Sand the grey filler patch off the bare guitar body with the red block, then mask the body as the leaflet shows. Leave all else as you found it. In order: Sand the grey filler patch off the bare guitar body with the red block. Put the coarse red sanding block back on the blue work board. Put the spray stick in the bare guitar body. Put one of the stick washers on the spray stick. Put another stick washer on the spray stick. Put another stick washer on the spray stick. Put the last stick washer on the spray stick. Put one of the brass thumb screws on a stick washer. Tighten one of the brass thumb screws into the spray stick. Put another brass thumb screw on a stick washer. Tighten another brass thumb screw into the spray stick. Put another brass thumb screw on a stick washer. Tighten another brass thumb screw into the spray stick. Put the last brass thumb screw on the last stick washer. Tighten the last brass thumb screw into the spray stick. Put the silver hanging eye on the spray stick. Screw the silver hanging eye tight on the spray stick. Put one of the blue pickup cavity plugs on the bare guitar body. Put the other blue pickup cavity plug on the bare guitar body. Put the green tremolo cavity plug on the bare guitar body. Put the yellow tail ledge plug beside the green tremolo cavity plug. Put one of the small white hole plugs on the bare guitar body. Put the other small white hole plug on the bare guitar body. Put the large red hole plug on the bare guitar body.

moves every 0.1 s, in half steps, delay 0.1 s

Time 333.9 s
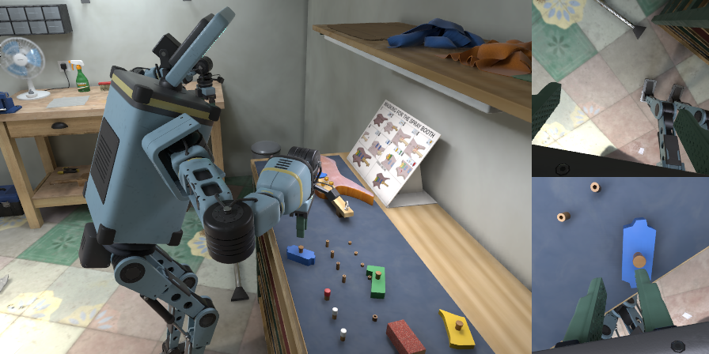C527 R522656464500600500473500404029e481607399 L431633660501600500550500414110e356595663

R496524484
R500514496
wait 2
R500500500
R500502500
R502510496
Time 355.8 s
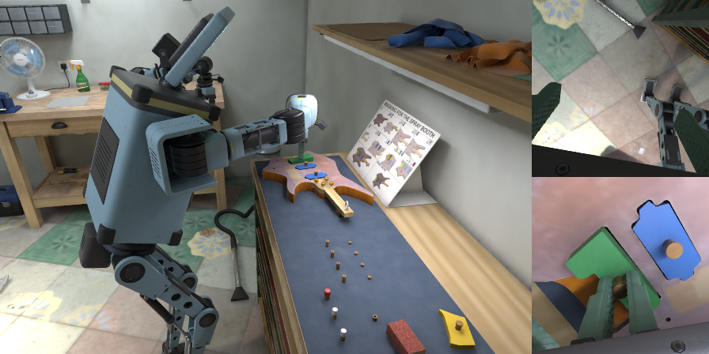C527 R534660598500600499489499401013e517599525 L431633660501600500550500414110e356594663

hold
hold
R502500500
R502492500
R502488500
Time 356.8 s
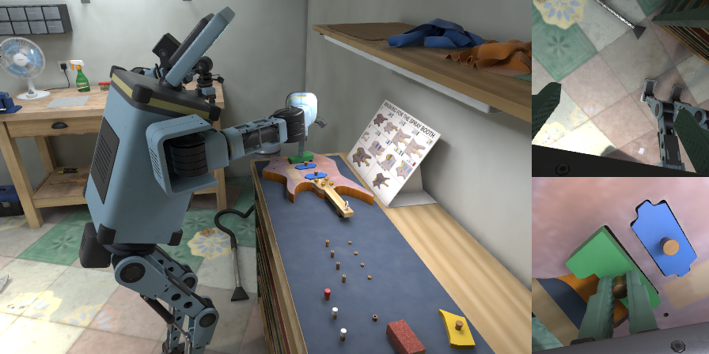C527 R535658598500600499489499401013e517598525 L431633661501600500550500414110e356594663

hold
R498502500498500510500
R498504500496500518500
R498506500498502514500
R500504500
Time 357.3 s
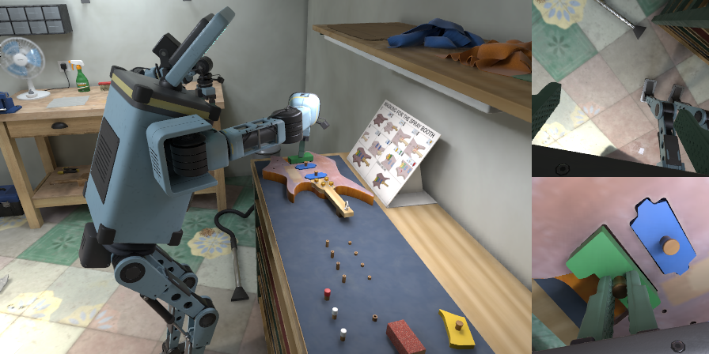C527 R534659599492600497489496401013e515599527 L431633661501600500551500414110e356594663

R500506498
R500508498
R500510500
R502510500
R502510500
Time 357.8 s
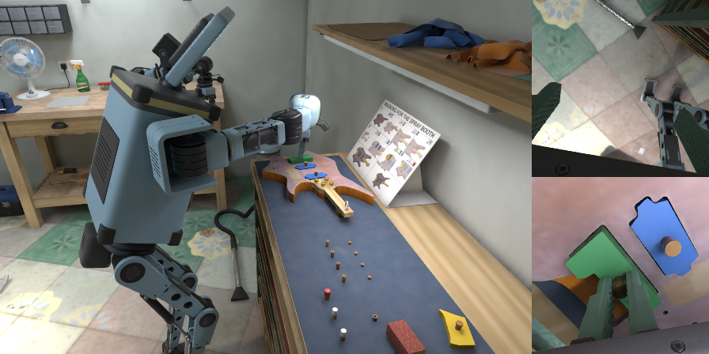C527 R534660598491600497489496401013e515601527 L431633660501600500550500414110e356594663

hold
hold
R502512500
R502518500
R502524500
R502526500
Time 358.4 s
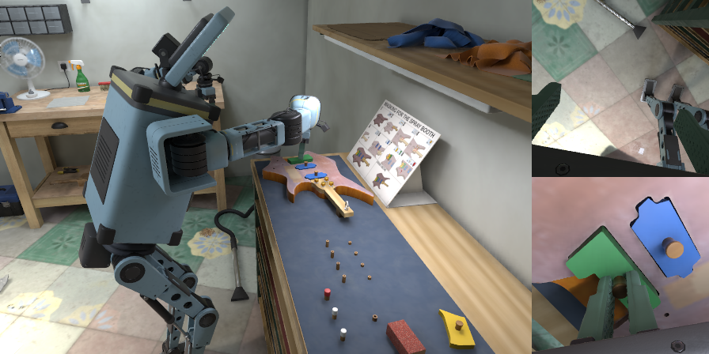C527 R534661598491600498489497401013e515601528 L431633660501600500550500414110e356594663

R502528500
R502530500
R502530500
R502536500
R502542500
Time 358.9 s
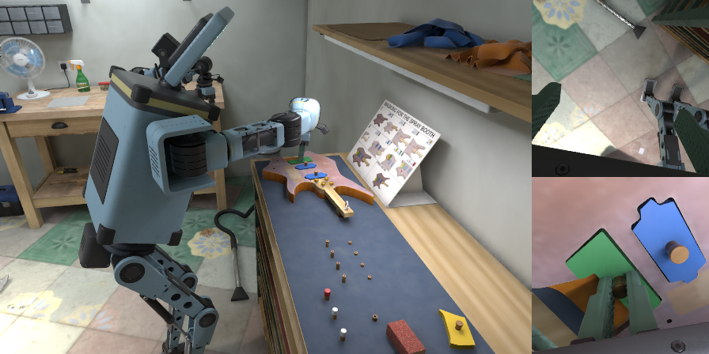C527 R534663598492600498489497401013e515603528 L431633660501600500550500414110e356594663

R502548500
hold
hold
R502548500496500502500
hold
hold
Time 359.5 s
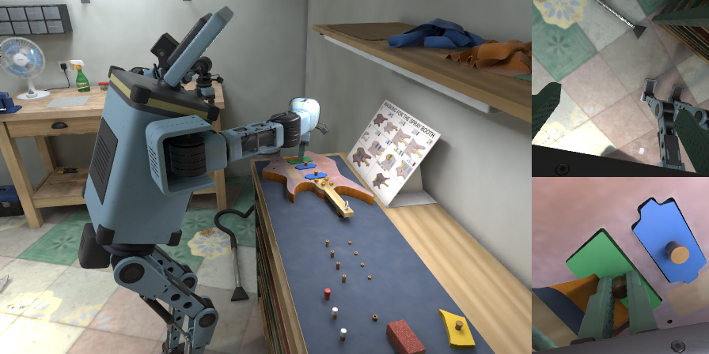C527 R534663598492600498489498401013e515603528 L431633660501600500550500414110e356594663

R502532500
R502516500e498498502
R502506500
R502500500
R502498500
hold
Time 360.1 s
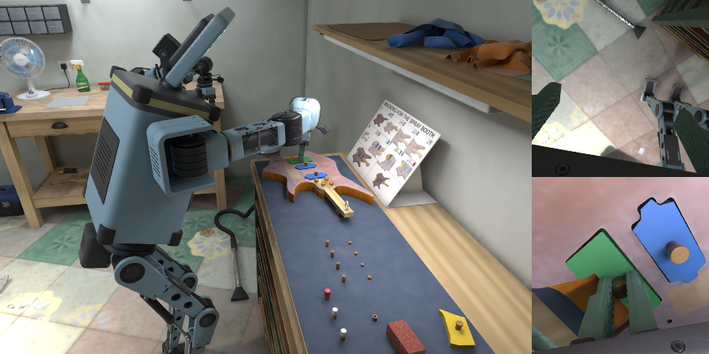C527 R534663598492600498489497401013e515602527 L431633660501600500551500414110e356595663

hold
R502500500500500500510
hold
R502500500
hold
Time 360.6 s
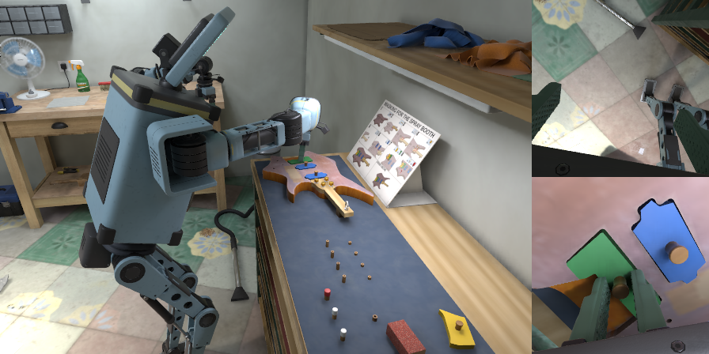C527 R535663598491600497489496401023e515602528 L431633661501600500550500414110e356595663

hold
hold
R500480498500500500506
R502458492
R513454458500496500500
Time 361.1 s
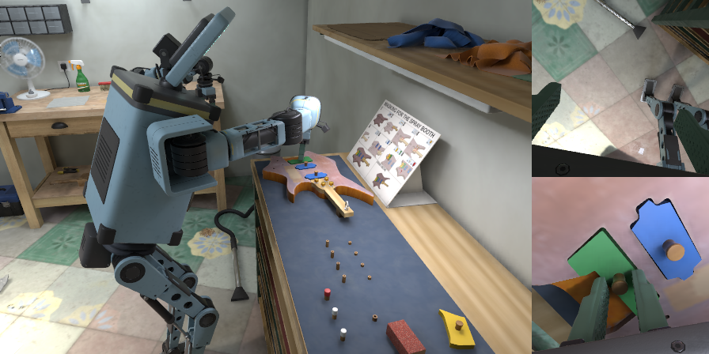C527 R535660598491600497489496401029e515601528 L431633661501600500550500414110e356595663

R521468420500492500500
R527482400500490498500e558478393
R528494394500490498500
R528498394500490500500
R526502394500490500500
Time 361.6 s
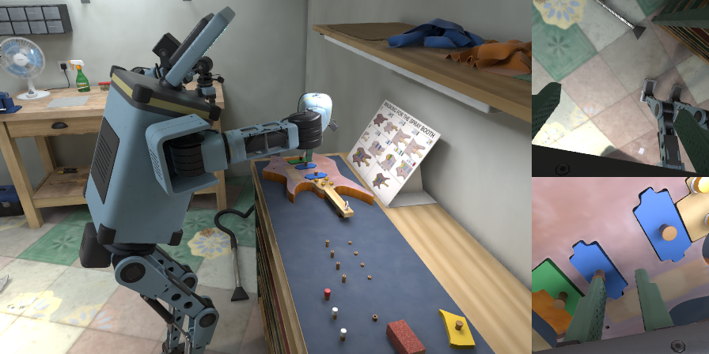C527 R540653576493600497496497400029e527595506 L431633660501600500550500414110e356594663

R527502396500490500500e521496398
R528502396500490500500e513492400
R528500396500490500500
R528500394498492498500
R528500394498492498500
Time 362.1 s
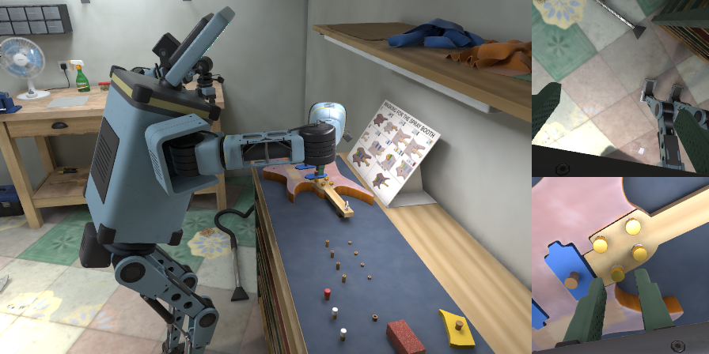C527 R547654547494600497506498400029e532594478 L431633661501600500550500414110e356594663

R525500396500490500500
R525500396500490500500
R528500394500490500500e479496414
R527500396500490498500
R525500396500490498500
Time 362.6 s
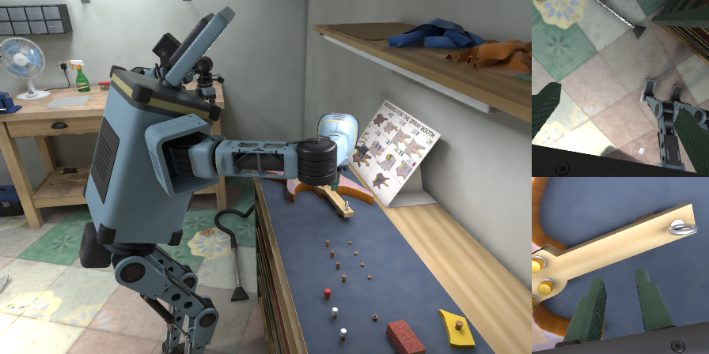C527 R553654522495600497514498401029e529595452 L431633661501600500550500414110e356594663

R526500394500490500500
R528500394500490500500
R527500396500490498500
R525502396500492498500
R526502394500492500500
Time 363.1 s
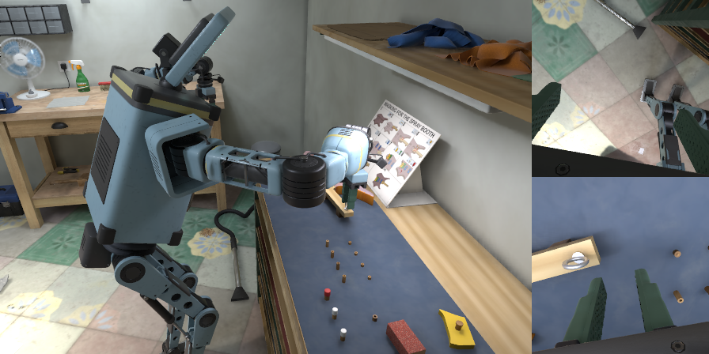C527 R560653491497600498524499403029e520597431 L431633661501600500550500414110e356594663

R526500394500490500500
R525498396500490498500
R525500396500490498500
R525500396500490500500
R525500396500490500500
